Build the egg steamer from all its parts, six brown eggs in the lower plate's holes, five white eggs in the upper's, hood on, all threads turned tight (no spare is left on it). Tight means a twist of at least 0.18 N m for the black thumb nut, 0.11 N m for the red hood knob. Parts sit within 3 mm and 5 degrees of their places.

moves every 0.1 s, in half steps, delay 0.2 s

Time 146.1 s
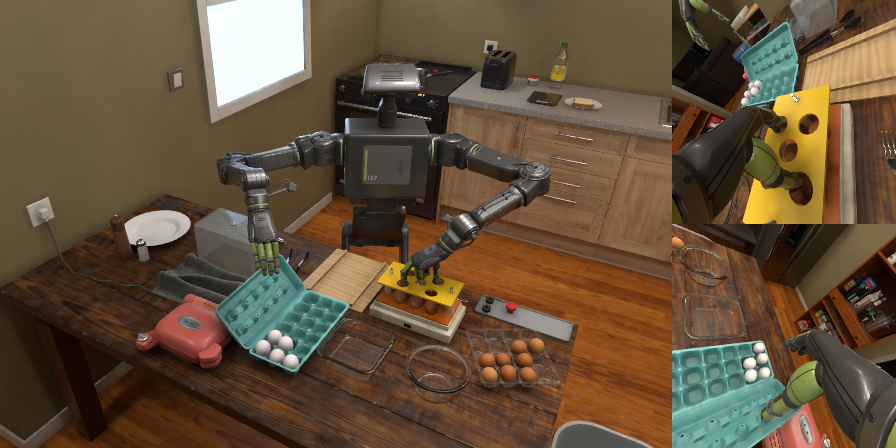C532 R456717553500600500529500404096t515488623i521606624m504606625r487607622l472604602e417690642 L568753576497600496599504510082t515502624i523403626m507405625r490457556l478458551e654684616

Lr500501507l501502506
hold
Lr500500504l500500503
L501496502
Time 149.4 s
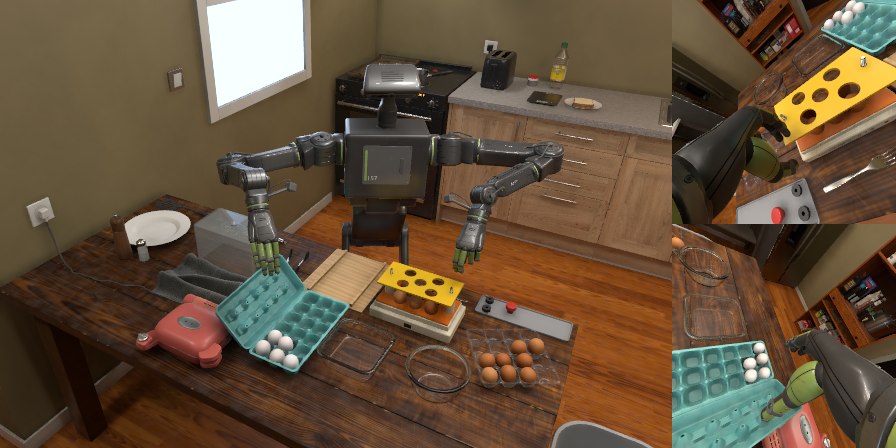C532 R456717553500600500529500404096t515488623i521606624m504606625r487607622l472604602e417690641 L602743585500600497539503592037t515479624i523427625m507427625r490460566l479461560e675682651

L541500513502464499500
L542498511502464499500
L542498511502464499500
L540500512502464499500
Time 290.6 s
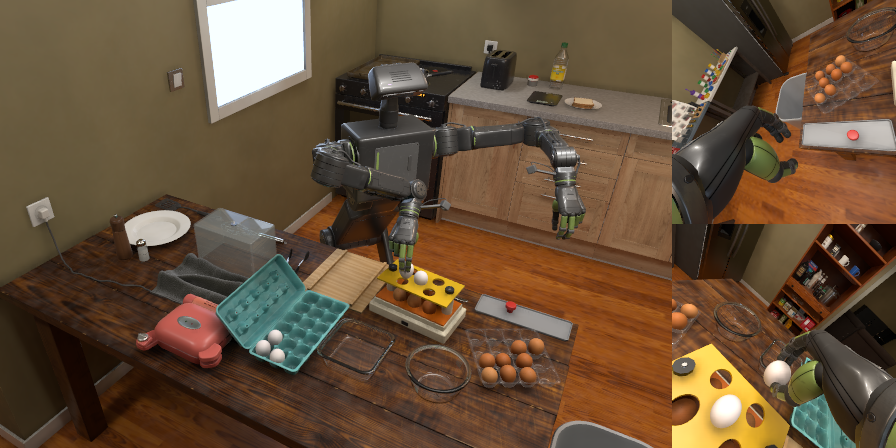C532 R559729569496597475476475406034t515523624i523571625m506571625r490543556l478542551e503658581 L672717593500600500494500600034t515478624i524429625m506429625r490460566l479461560e677676693

R584518534496476501500
R559548524498482501500
R530566513500490500500
R508560506e521548493
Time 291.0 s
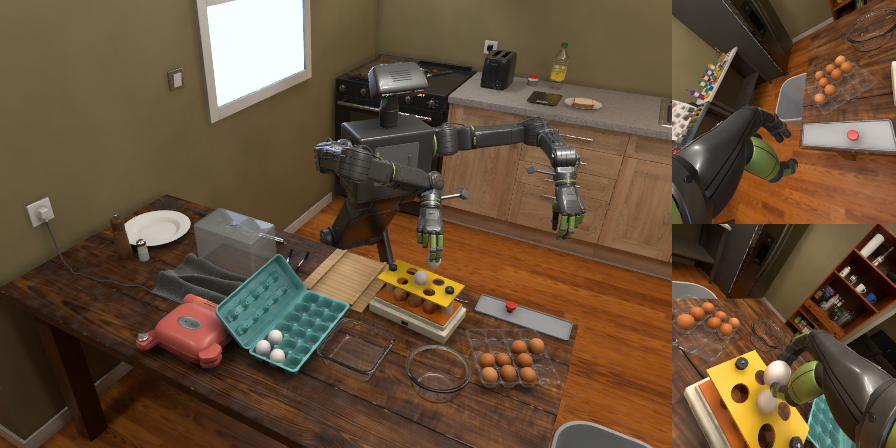C532 R579730576499596472494472404034t515523624i523571625m506571625r490543556l478542551e519661584 L672717593500600500494500600034t515478624i524429625m506429625r490460566l479461560e677676693

R499538503e508538493
R496516501e502522495
Re502504499
hold
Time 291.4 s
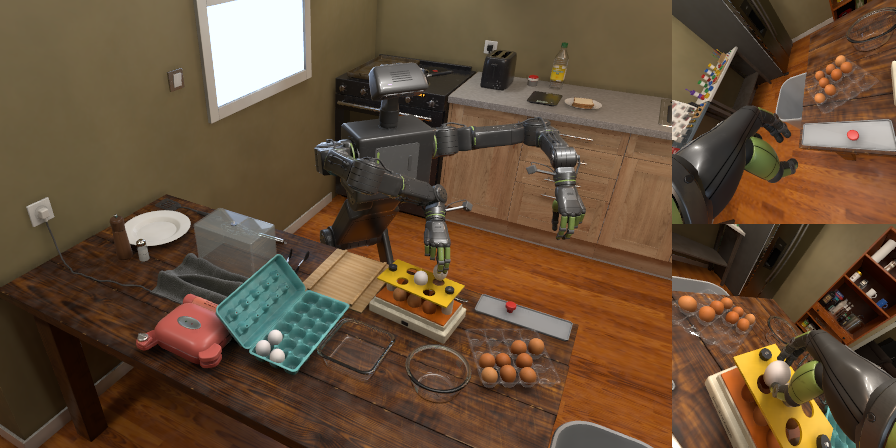C532 R581741577500596473497473404034t515523624i523571625m506571625r490543556l478542551e522669582 L672717593500600500494500600034t515478624i524429625m506429625r490460566l479461560e677676693

hold
hold
hold
hold
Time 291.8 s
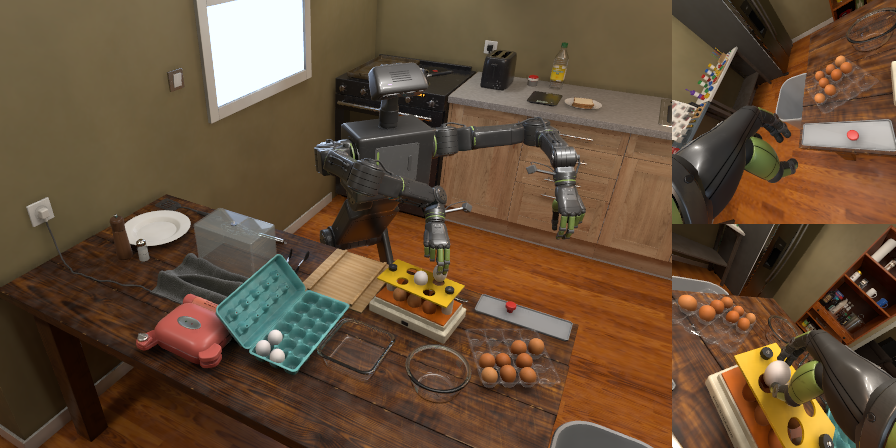C532 R581742577500596473497473404034t515523624i523571625m506571625r490543556l478542551e522668583 L672717593500600500494500600034t515478624i524429625m506429625r490460566l479461560e677676693

R496498499
hold
R496498501
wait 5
R498506501501502502500
R499514503503504503500
R499522503503504503500
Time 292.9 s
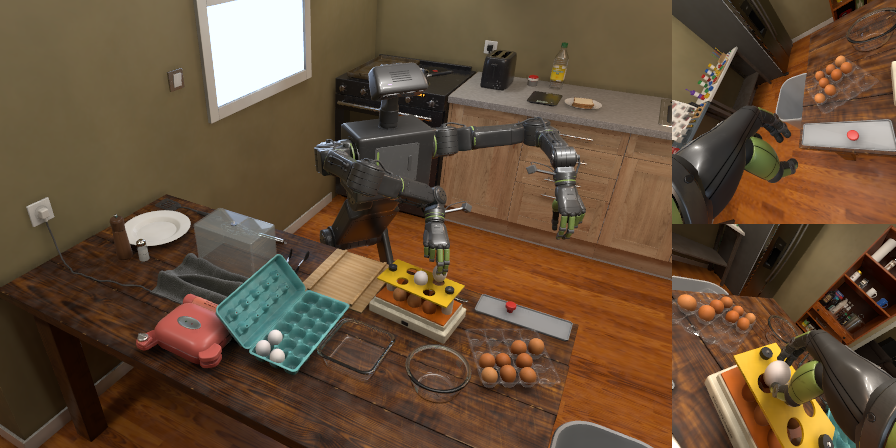C532 R581742577500596473496473404034t515523624i523571625m506571625r490543556l478542551e522669583 L672717593500600500494500600034t515478624i524429625m506429625r490460566l479461560e677676693

R498524501503504503500
R496522501
R496514501
hold
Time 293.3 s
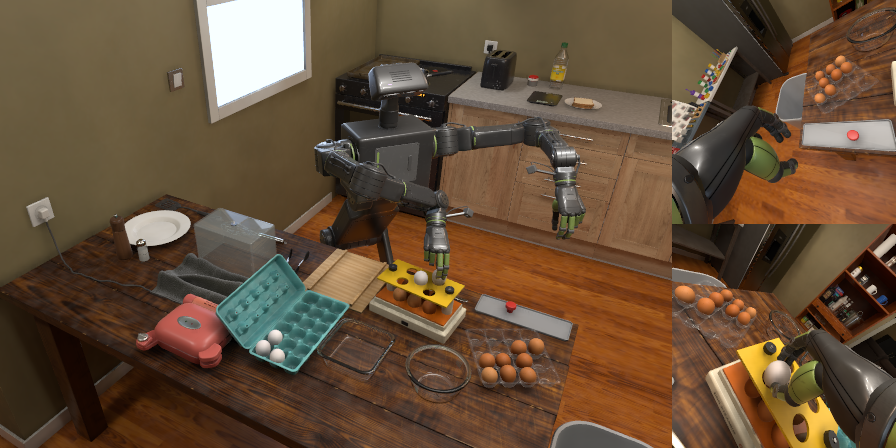C532 R581747577496597475494475403034t515523624i523571625m506571625r490543556l478542551e524672583 L672717593500600500494500600034t515478624i524429625m506429625r490460566l479461560e677676693

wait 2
Rt500515496i500493499m499492497
Rt499512497i500495499m499494498
Rt499509498i500496500m500495499
Rt499507499i500497500m500496499
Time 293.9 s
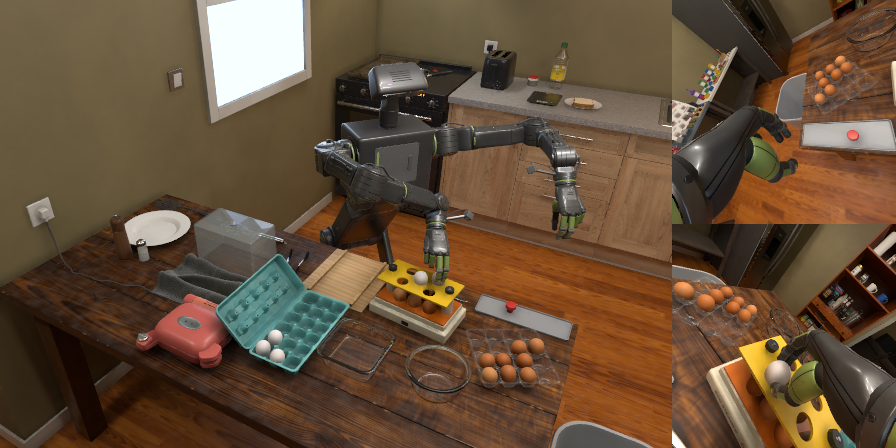C532 R581748577497597475494475403034t515522624i524571625m506571625r490543556l478542551e524672583 L672717593500600500494500600034t515478624i524429625m506429625r490460566l479461560e677676692

Rt499506499i500498500r500500501l501499501
Rt499505499m500496499r500500502
Rm500497499r500499503l501499502
Rt499505500l501499502
Rt499503500i500499500m500498500
Rt500501500m500499500r500500499l500500499
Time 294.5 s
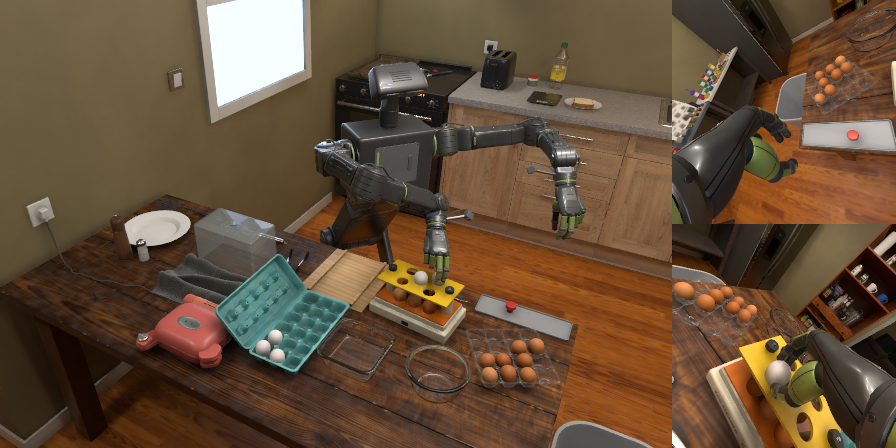C532 R581748577497597475494475403036t515521625i524572626m506572625r490542559l479541553e524672583 L672717593500600500494500600034t515478624i524429625m506429625r490460566l479461560e677676692

Rt500499500i500501500m500501500
Rt500497500i500503500m500503500
Rt500497500i500504500m500503500r500501499
hold
Rr500500502l500500502
Rm500501500r500499504l500500503
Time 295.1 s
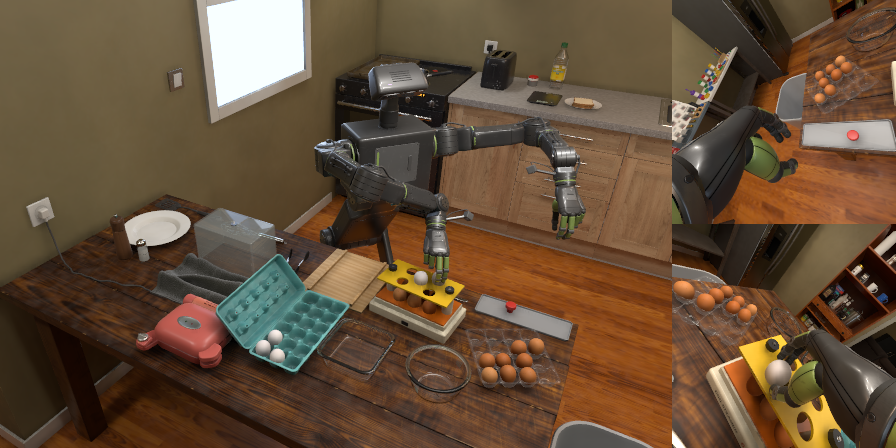C532 R581748577496597475494475403041t515519625i524575626m506575625r490542557l478541552e524673583 L672717593500600500494500600034t515478624i524429625m506429625r490460566l479461560e677676693

Ri499500500l500499503
Rl501497504
Rr500500502l501498503
R498496501r500500502l501499504
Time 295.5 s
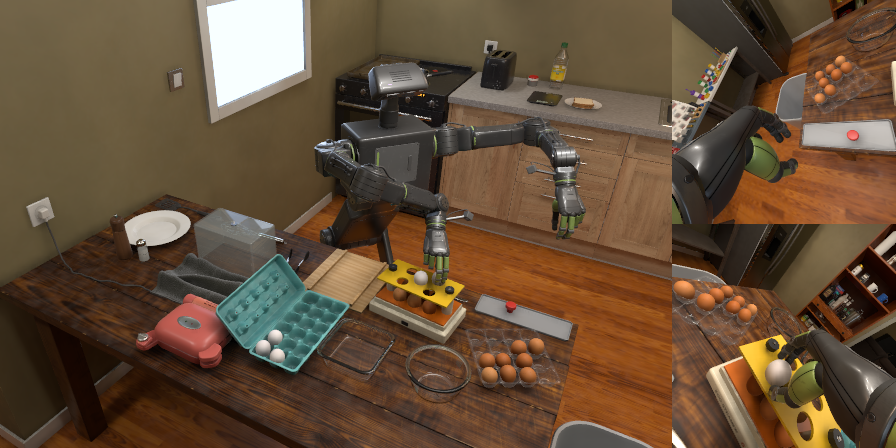C532 R581748577496597475494475403043t515518625i524576626m506576625r490541561l478540555e524673583 L672717593500600500494500600034t515478624i524429625m506429625r490460566l479461560e677676693

R498492501r500500502
R498482501r500500502
R496468501r500500502
R489442499
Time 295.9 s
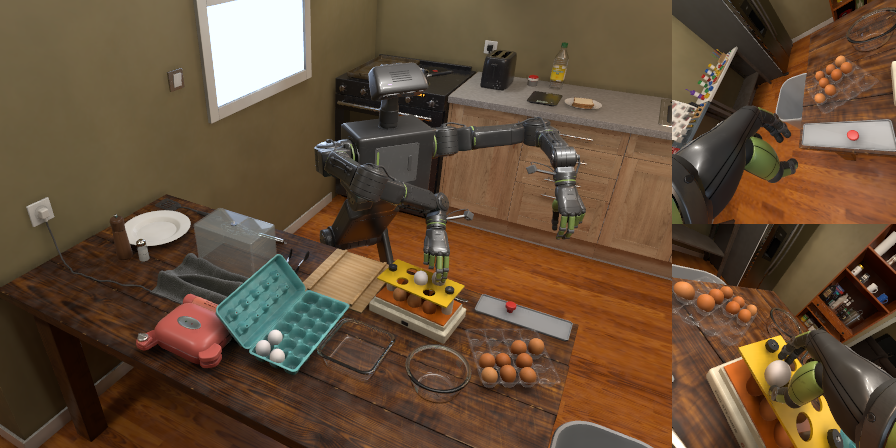C532 R581747577496597475494475403043t515518625i524576626m506576625r490541564l479539559e524672583 L672717593500600500494500600034t515478624i524429625m506429625r490460566l479461560e677676693

R477426495r500499501
R446442485503496501500r500499501
R415470474505494502500
R398500470505496502500
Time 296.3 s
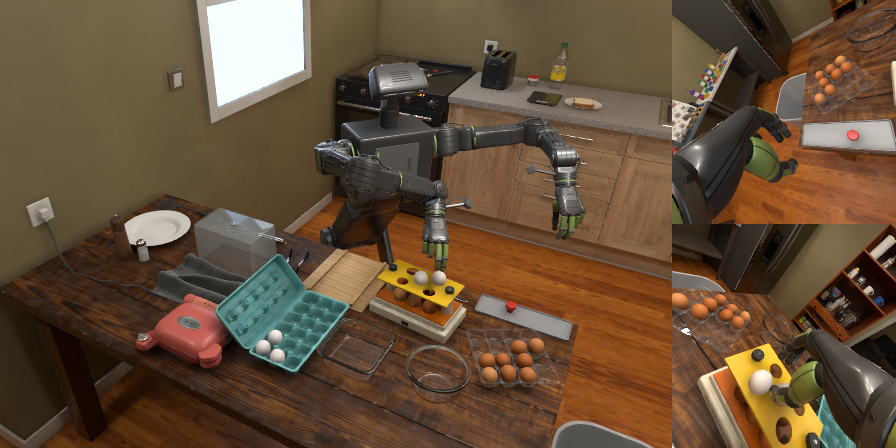C532 R576734575496597476495476403043t515518625i524576626m506576625r490541565l479539559e515663582 L672717593500600500494500600034t515478624i524429625m506429625r490460566l479461560e677676693

R397518470505496502500
R395526471506494504500
R397526470506494504500
R397526470506496504500
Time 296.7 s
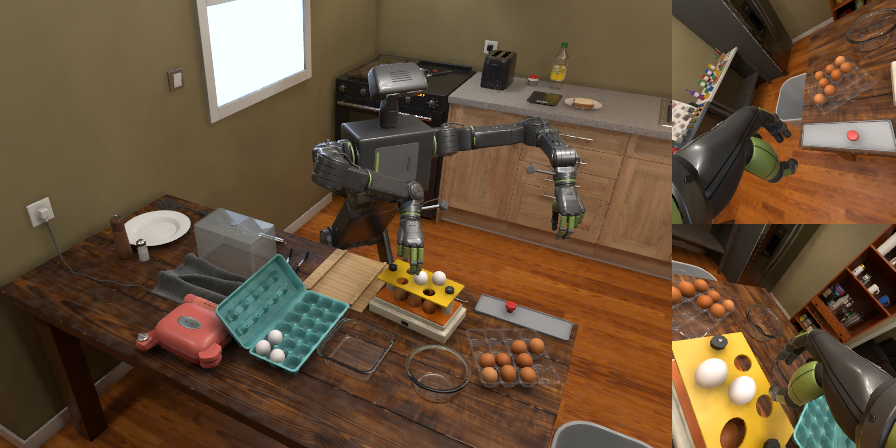C532 R554737569495598480500480402043t515518625i524576626m506576625r490540566l479539559e491662580 L672717593500600500494500600034t515478624i524429625m506429625r490460566l479461560e677676693

R397524470505496502500
R395526471505494502500e373532536
R395526471505494502500e368556548
R397526470506494504500e377566560
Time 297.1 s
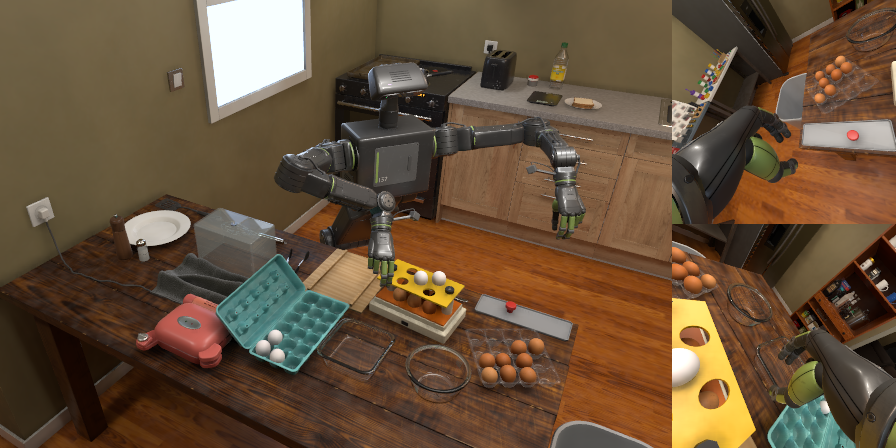C532 R531743562494598484504484401043t515518625i524576626m506576625r490540566l479539559e464667585 L672717593500600500494500600034t515478624i524429625m506429625r490460566l479461560e677676693

R396526468506496504500e385558571
R396526468505496502500e399550581
R396524468505494502500e413544585
R395526471506494504500
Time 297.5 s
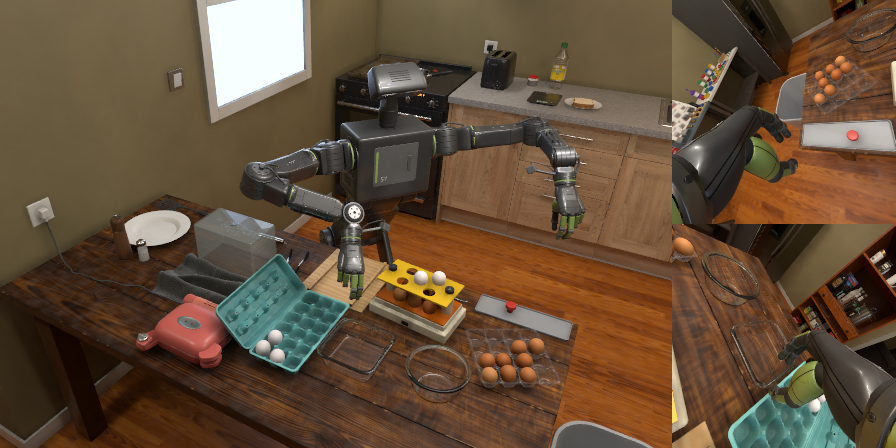C532 R509749556492599488509489401043t515518625i524576626m506576625r490540566l479539559e439680600 L672717593500600500494500600034t515478624i524429625m506429625r490460566l479461560e677676693

R394524469506496504500
R397528470505496502500
R398526470505494502500
R397524470505494502500
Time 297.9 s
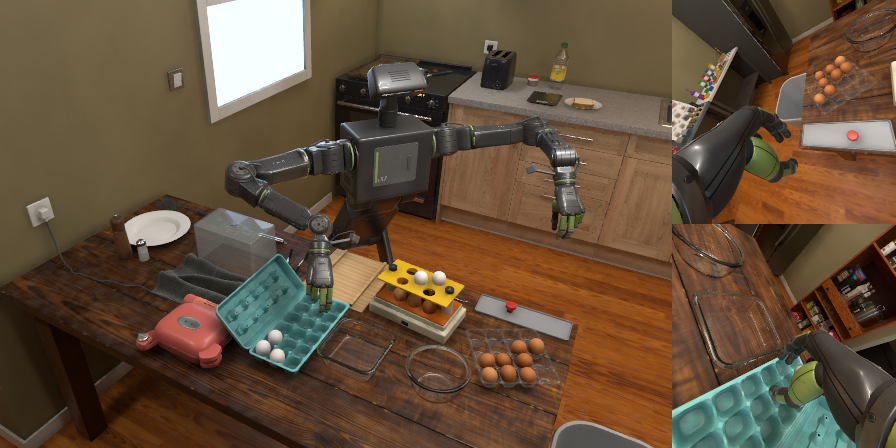C532 R487755549490599493513494401043t515518625i524576626m506576625r490540566l479539559e426686616 L672717593500600500494500600034t515478624i524429625m506429625r490460566l479461560e677676693

R399524471503494503500
R406524473504496505500
R418522476504496505500
R446520485
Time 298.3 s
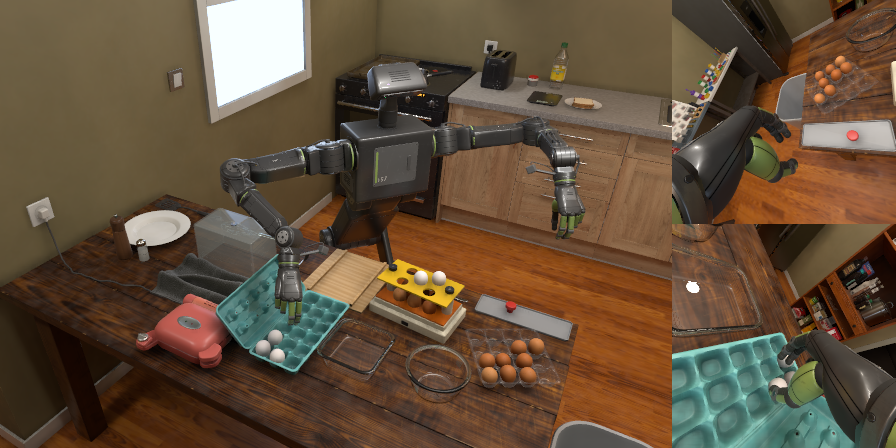C532 R465761543487599496517498401043t515518625i524576626m506576625r490540566l479539559e422688625 L672717593500600500494500600034t515478624i524429625m506429625r490460566l479461560e677676692

R475520494500498500500
R494514500
hold
hold
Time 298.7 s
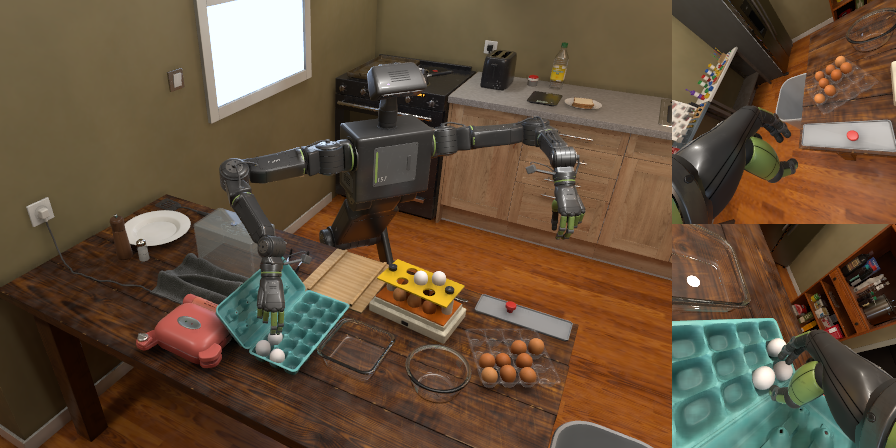C532 R457766540487599497519500402043t515518625i524576626m506576625r490540566l479539559e422688625 L672717593500600500494500600034t515478624i524429625m506429625r490460566l479461560e677676692

hold
R499496503
R499498503t500496500i500503500m500504500
R501508504
R502520506501500502500
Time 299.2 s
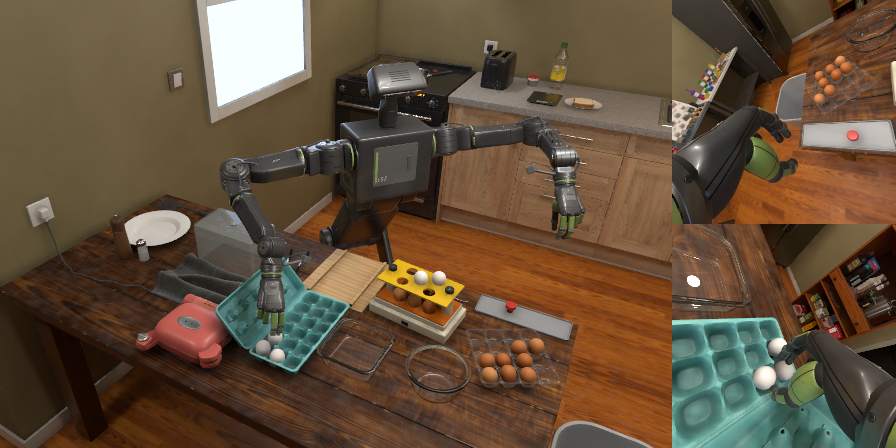C532 R457766540487599497518500402046t515516625i524577626m506578625r490540566l479539559e422688625 L672717593500600500494500600034t515478624i524429625m506429625r490460566l479461560e677676692

R502528506t500499500
R500534506
R499532504
R501526504
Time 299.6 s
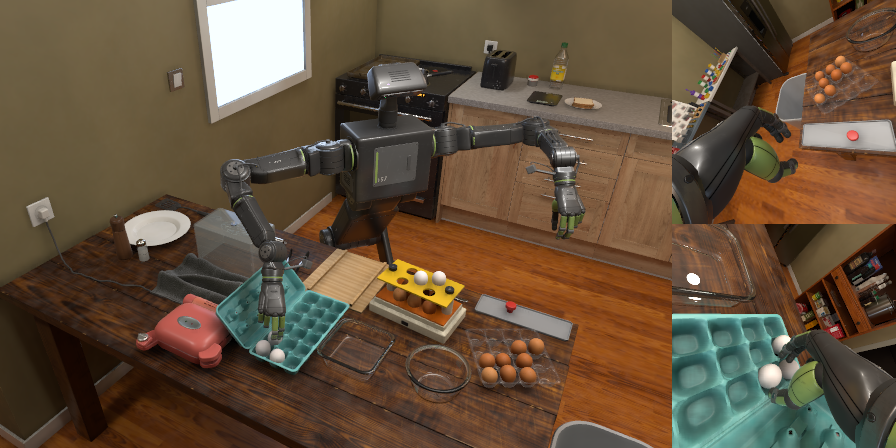C532 R458772541486599498518500402050t515514625i524579626m506580625r490540566l479539559e423688623 L672717593500600500494500600034t515478624i524429625m506429625r490460566l479461560e677676692

R501512502
R501502502
hold
hold
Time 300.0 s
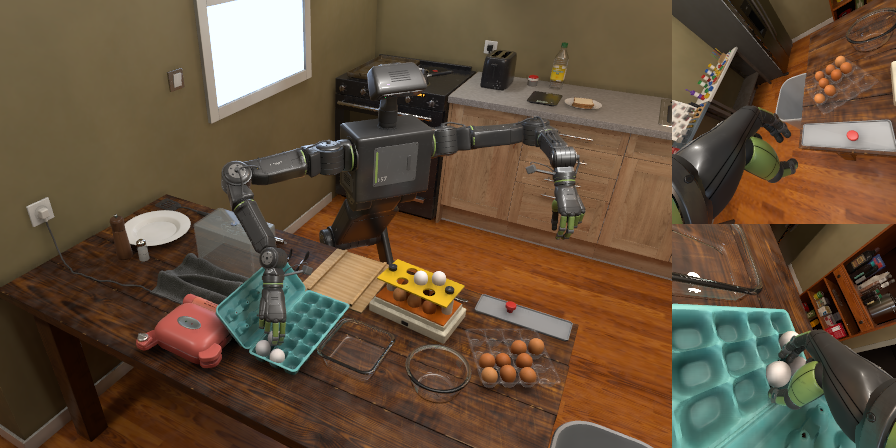C532 R458776541486599497518500402050t515514625i524579626m506579625r490540566l479539559e424688621 L672717593500600500494500600034t515478624i524429625m506429625r490460566l479461560e677676692

Rm501500500
hold
R503498503
Rm500501500
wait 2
Rt500505500i500495500m500495500
hold
Rt500505500i500494500
Rt500505500i500494500m500495500
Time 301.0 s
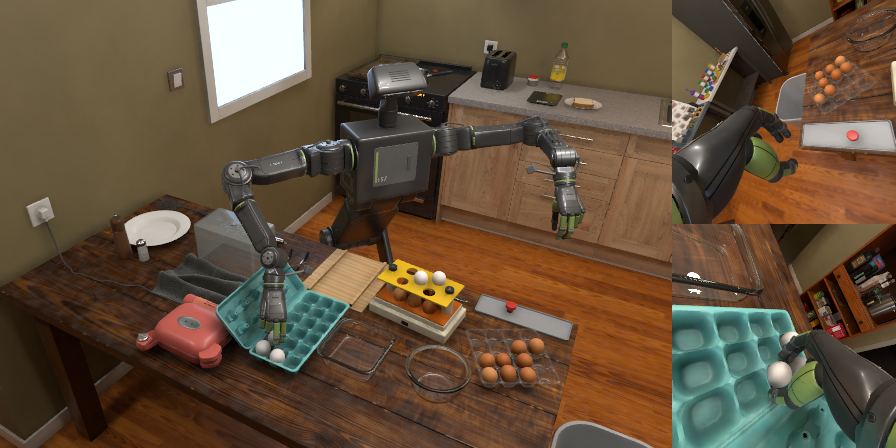C532 R458776541486599497518500402046t515516625i524577626m507577625r490540566l479539559e424688621 L672717593500600500494500600034t515478624i524429625m506429625r490460566l479461560e677676692

Rt500504500i500494500m500495500
Rt500504500i500494500m500495500
Rt500501500i500498500m500499500
Rt500507499i500496499m500498499l500501499
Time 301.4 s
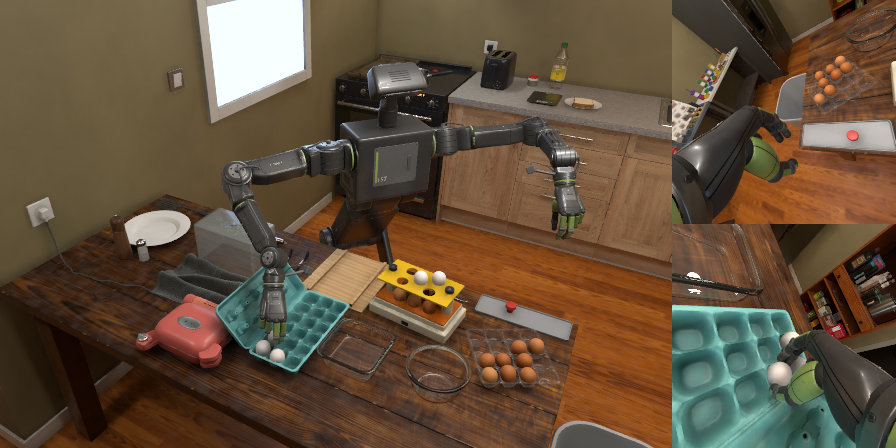C532 R458776541486599497518500402036t515521625i524571626m507572625r490540566l479539559e424688621 L672717593500600500494500600034t515478624i524429625m506429625r490460566l479461560e677676692

Rt501514497i499493498m500495498r500500497l500500498
Rt501518495i499491497m499492497l501500497
Rl501500497
Rt501517496i499490498m500491498r500500497
Rl501500498
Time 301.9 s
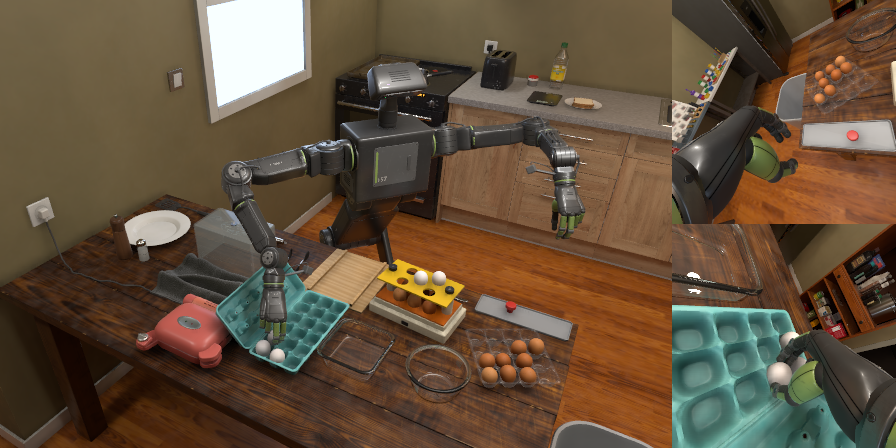C532 R458776541486599497518500402032t515523624i524569625m506571625r490540563l479539557e424688621 L672717593500600500494500600034t515478624i524429625m506429625r490460566l479461560e677676692

Rr500500497l500500498
Rr500500497l500500498
R498492501
R496484501i498492498r500501497l500501498
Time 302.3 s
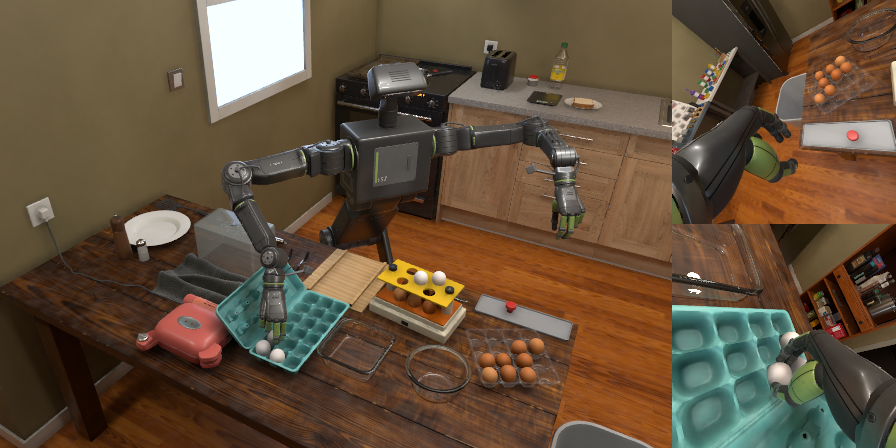C532 R458776541486599497518500402031t515523624i524568626m506571625r491540560l479539554e424688621 L672717593500600500494500600034t515478624i524429625m506429625r490460566l479461560e677676692

R496466499
R498446501
R515438507502496499500
R547440513501488497500r499501499l500501499
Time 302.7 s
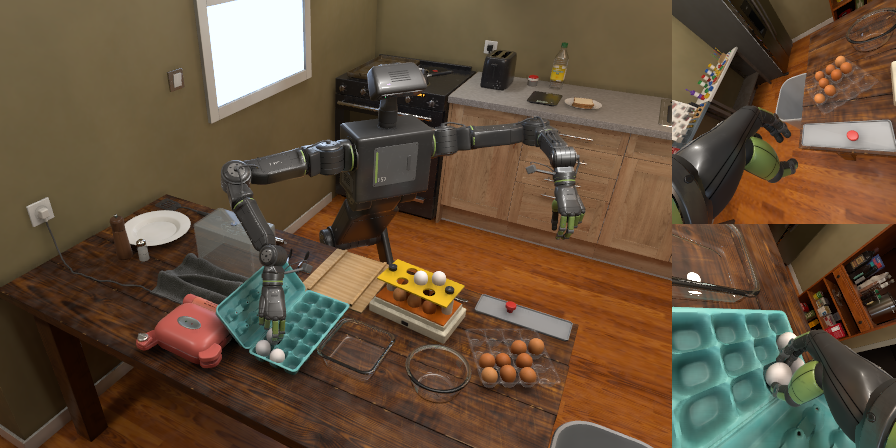C532 R457771541486599497518500402031t515523624i524568626m506571625r491541557l479540552e423688624 L672717593500600500494500600034t515478624i524429625m506429625r490460566l479461560e677676692

R575448521501480496500
R592456527500474494500
R600462531502472493500
R600464533502472493500t502518496m500491497r500502499l500501499
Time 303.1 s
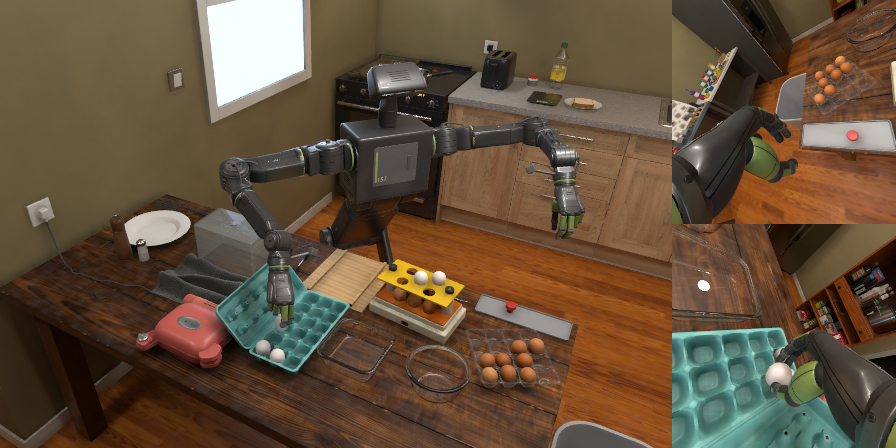C532 R469759544489599497529500404031t515523624i524568626m506571625r490542556l478541551e422688625 L672717593500600500494500600034t515478624i524429625m506429625r490460566l479461560e677676692

R598464534502472493500
R599464536502472493500
R598464538502472495500
R597464541502472495500
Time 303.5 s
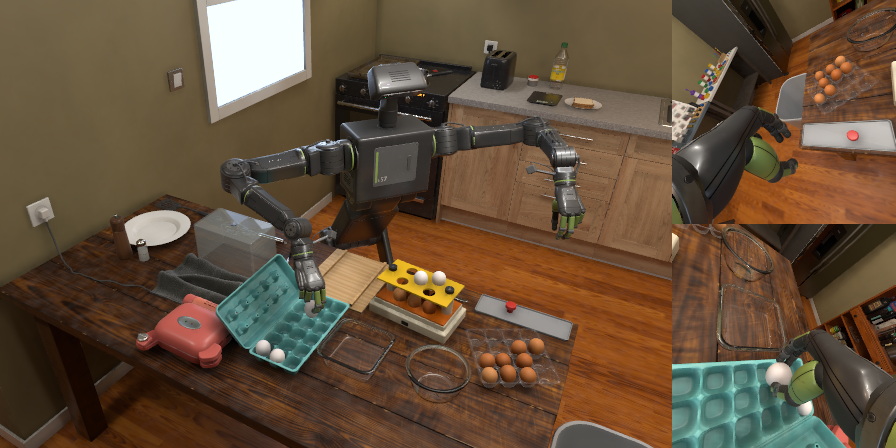C532 R494751552495600496551499414031t515523624i524568626m506570625r490543555l478542550e424687620 L672717593500600500494500600034t515478624i524429625m506429625r490460566l479461560e677676692

R595464543502472493500
R594466546504474492500e527484457
R593464548504474494500e534480452
R594464550504472494500e541480448
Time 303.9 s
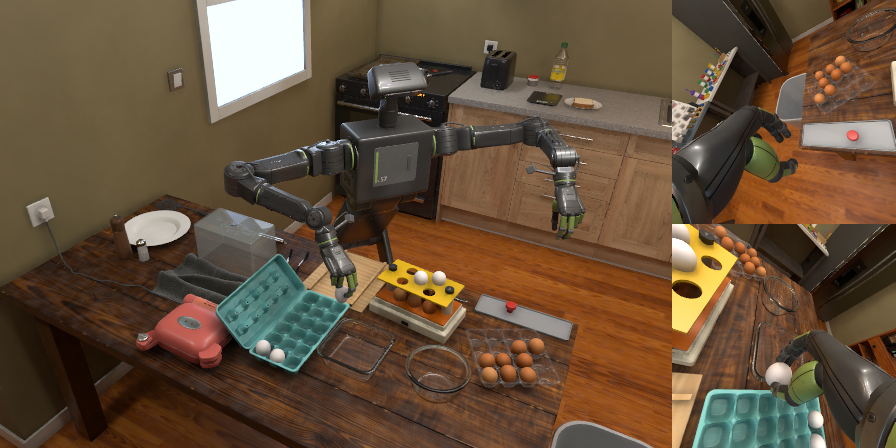C532 R512745559499600497565498424031t516523624i524568626m506570625r490543555l478542550e430684611 L672717593500600500494500600034t515478624i524429625m506429625r490460566l479461560e677675692

R592466553504472494500e540480450
R590464553502474493500
R587466557504474494500
R588466558504474494500
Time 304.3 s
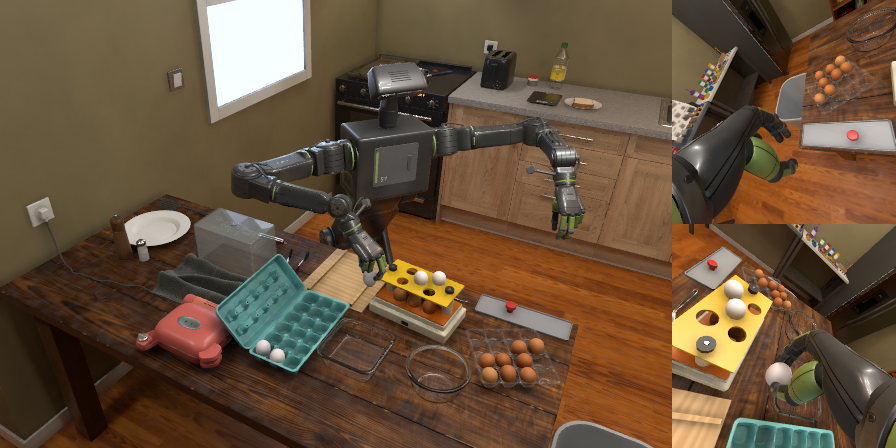C532 R533737570503600500579498439031t516523624i524568626m506570625r490543555l478542550e439680600 L672717593500600500494500600034t515478624i524429625m506429625r490460566l479461560e677676693

R588470558504474494500
R589478560504474494500
R575504552504478494500e568492457
R554540539502482495500
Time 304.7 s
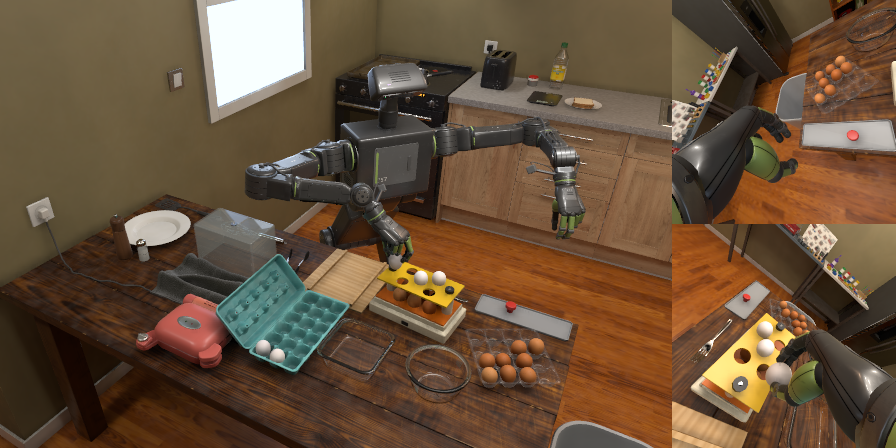C532 R552731583506600504590496456031t516523624i524568626m506570625r490543555l478542550e453676589 L672717593500600500494500600034t515478624i524429625m506429625r490460566l479461560e677676693

R529554524501490497500
R510546509
R499526503499500498500
R496510501
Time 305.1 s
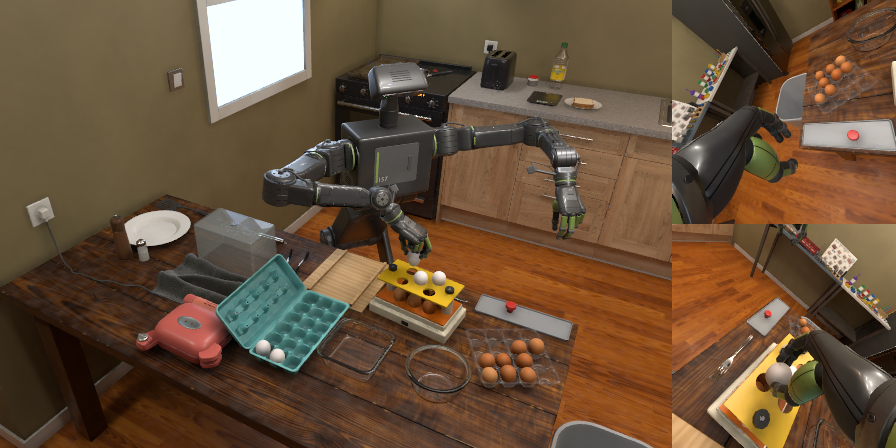C532 R563739590507600507594495466031t516523624i524568626m506570625r490543555l478542550e462680584 L672718593500600500494500600034t515478624i524429625m506429625r490460566l479461560e677676693

hold
hold
hold
hold
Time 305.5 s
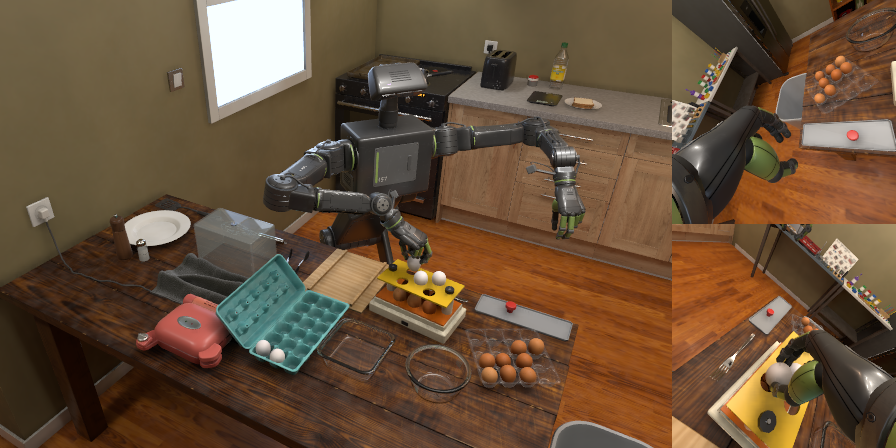C532 R563741590508599506594495466031t516523624i524568626m506570625r490543555l478542550e462681584 L672717593500600500494500600034t515478624i524429625m506429625r490460566l479461560e677676693

R496498499
hold
hold
R496498501
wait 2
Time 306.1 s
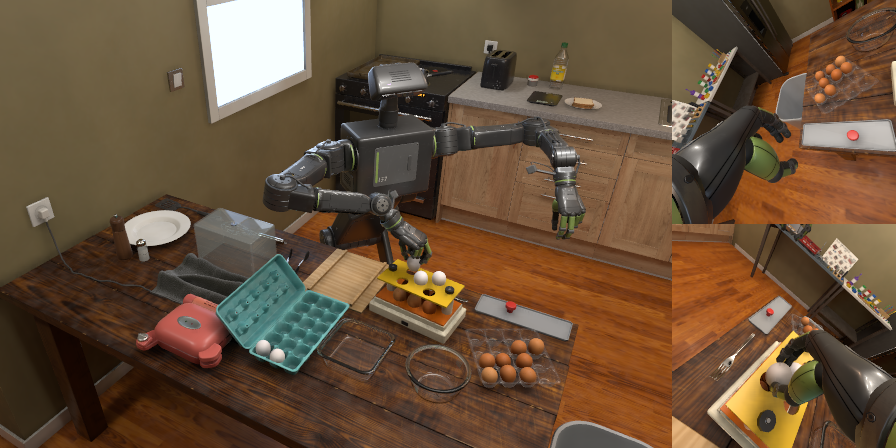C532 R563741590508599506594495466031t516523624i524568626m506570625r490543555l478542550e461681584 L672717593500600500494500600034t515478624i524429625m506429625r490460566l479461560e677676693

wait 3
R499500503499498503500
R499504504496498506500
R500510506493498511500
R501516508491498511500
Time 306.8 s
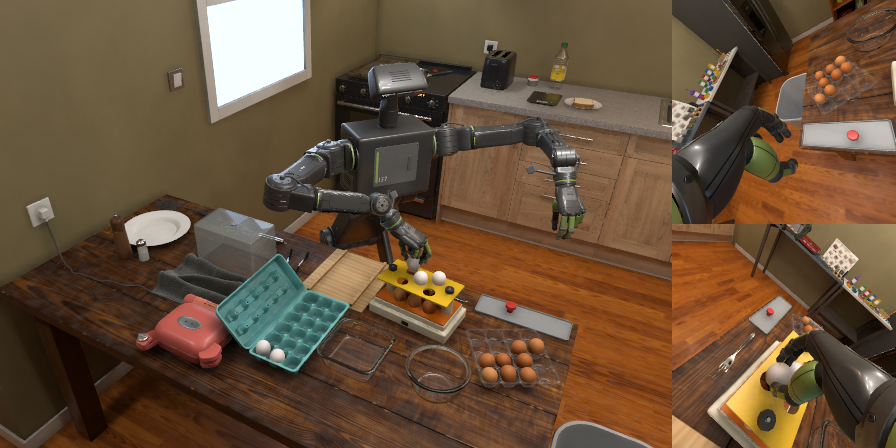C532 R563742590507600506594496466031t516523624i524568626m506570625r490543555l478542550e463681583 L672717593500600500494500600034t515478624i524429625m506429625r490460566l479461560e677676693

R499520504493498509500
R498520505
R496516501499500503500
R496510501
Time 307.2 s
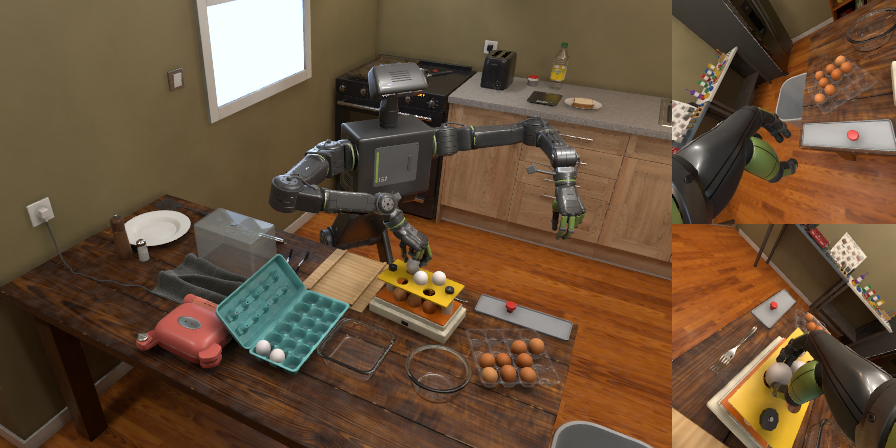C532 R563746591499600500595501468031t516523624i524568626m506570625r490543555l478542550e467681581 L672717593500600500494500600034t515478624i524429625m506429625r490460566l479461560e677676693

R498504501
hold
hold
Rt500513497i499494498m500493497
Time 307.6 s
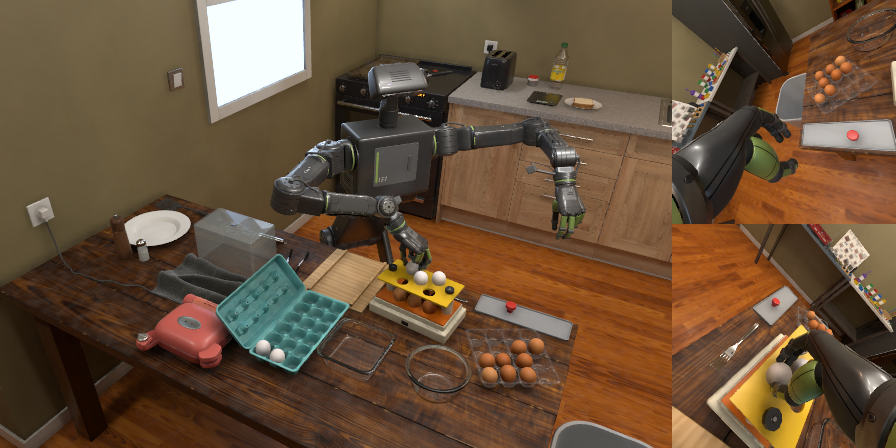C532 R563748591499600500595501468031t516523624i524568626m506570625r490543555l478542550e467682581 L672717593500600500494500600034t515478624i524429625m506429625r490460566l479461560e677676693

Rt500510498i499495499m500494498
Rt500508498i499496499m500495498
Rt499506499i499497500m500496499r500500501l500500501
Rt499506499m500497499r500499502l501499502
Rt500505499i499497499
Ri500498499r500499503l501499502
Rt500504499m500498499l500499502
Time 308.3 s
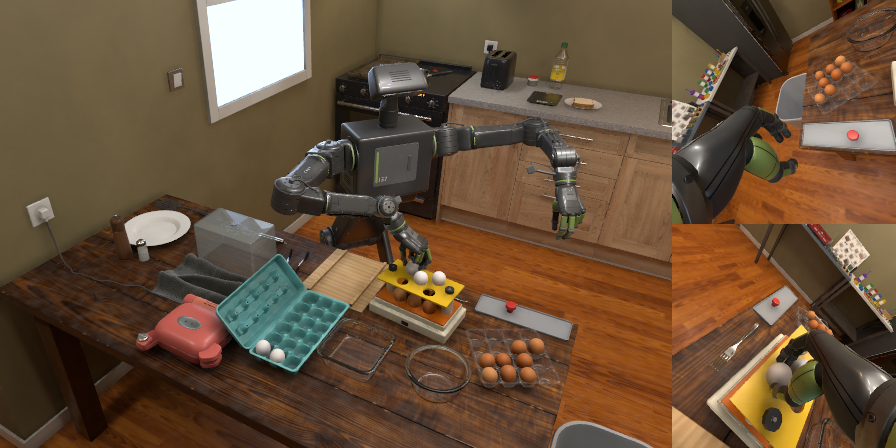C532 R563748591499600500595501468033t515522624i524568626m506571625r490543557l478541552e467682581 L672717593500600500494500600034t515478624i524429625m506429625r490460566l479461560e677676693

Rt500503500m500498500
Rt500501500i500499500m500499500r500500499l500500499
Rt500499500i499501500m500501500
Rt500497500i499503500m500503500
Rt500496500i499504500m500504500
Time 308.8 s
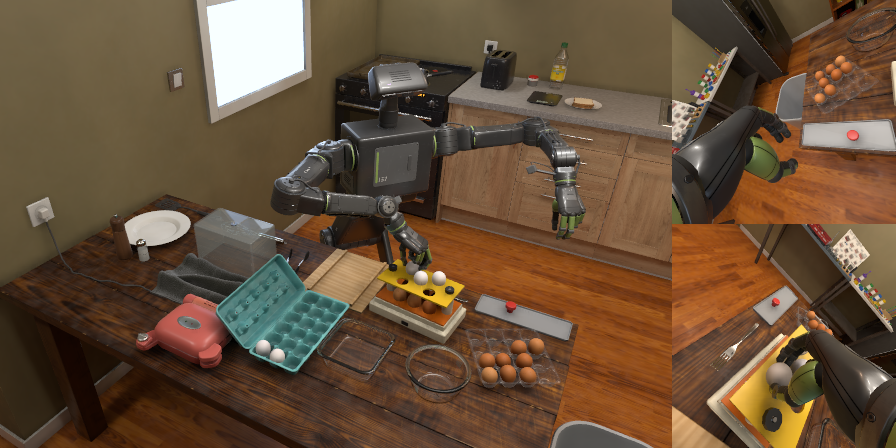C532 R563748591499600500595501468034t516521624i524569625m506571625r490542558l478541553e467682581 L672717593500600500494500600034t515478624i524429625m506429625r490460566l479461560e677676693

Rt500497500i500503500
Rt500499500m500501500
Rt500501500i500503500r500500502l500500502
Rl501498503
Ri500502500r500497504l501499505
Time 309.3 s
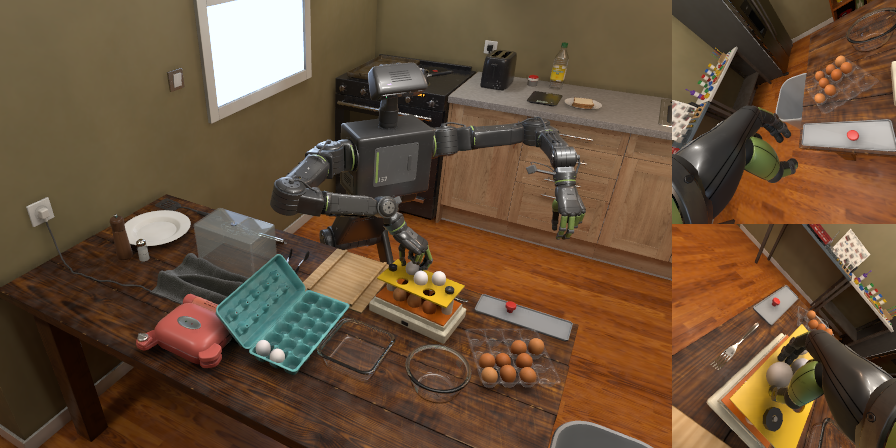C532 R563748591499600500595501468041t515518624i523573625m506575625r490542558l478541553e467682581 L672717593500600500494500600034t515478624i524429625m506429625r490460566l479461560e677676693

Rr500497504
R498496501r500498504l500500503
R498492501
R499486503l500500502
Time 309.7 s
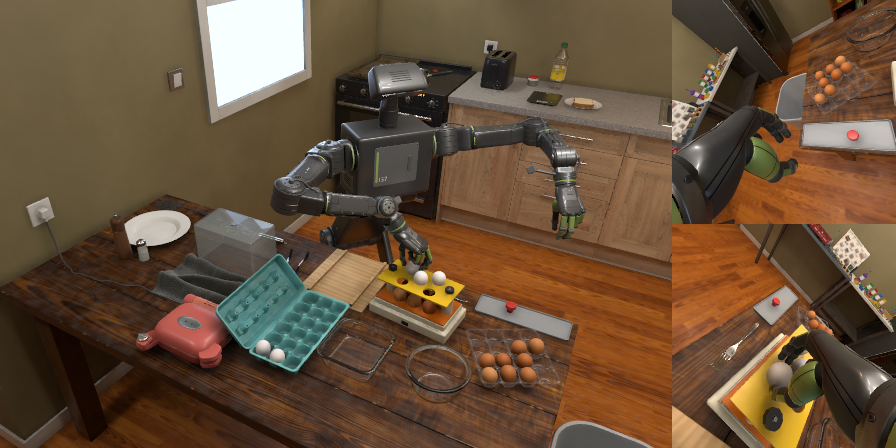C532 R563748591499600500595501468041t516519624i523575625m506575625r490539563l479539557e467682581 L672717593500600500494500600034t515478624i524429625m506429625r490460566l479461560e677676693

R497476503r500501502
R496456501
R498438501e496458506
R498430501e496454508
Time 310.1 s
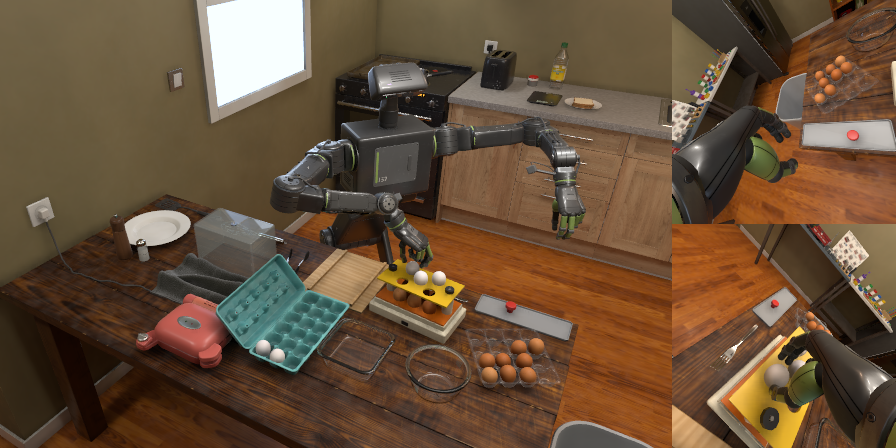C532 R563741591499600500595501468041t516519624i523575625m506575625r490540565l479539559e467679582 L672717593500600500494500600034t515478624i524429625m506429625r490460566l479461560e677676693

R498430501e493456509
R498448501e498472507
R498468501
R496484501
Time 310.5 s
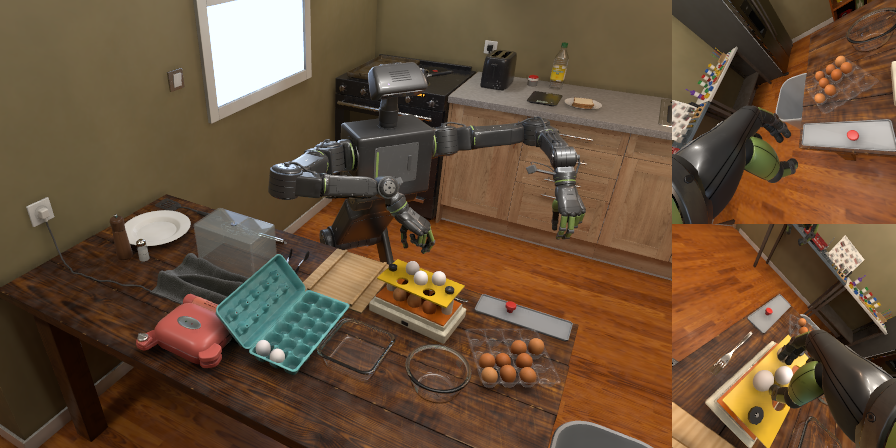C532 R563729591499600500595501468041t516519624i523575625m506575625r490540566l479539559e466670583 L672717593500600500494500600034t515478624i524429625m506429625r490460566l479461560e677676693

hold
hold
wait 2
R499498504504502499500
R499498509508504499500
